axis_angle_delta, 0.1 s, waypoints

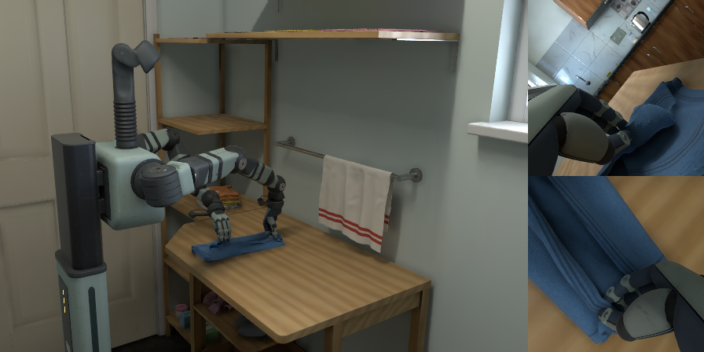R 584 -38 26, -1 -54 -84, 3 84 -54, 0, tips 14 35 103, 19 46 105, 3 46 104, -11 42 102. L 384 7 45, -11 -51 -85, 17 83 -53, 0, tips 14 -37 102, 17 -49 105, 3 -47 104, -11 -44 102. Base. Camera -462 -1492 726, 55 80 -25, 83 -56 1

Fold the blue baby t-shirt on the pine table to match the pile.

right position: 0.0 0.5 0.0; thumb: 0.1 1.6 -0.7; index: -0.2 -1.1 -0.5; middle: 0.0 -0.5 -0.2; ring: 0.0 0.0 0.0
left position: -0.1 0.2 -0.1; rotation: 0.93 0.38 -0.01 0.7; thumb: 0.1 -1.4 -0.7; index: 0.0 1.3 -0.5; middle: 0.1 0.3 -0.2; ring: 0.0 0.0 0.0
base: 0.0 0.0 0.0
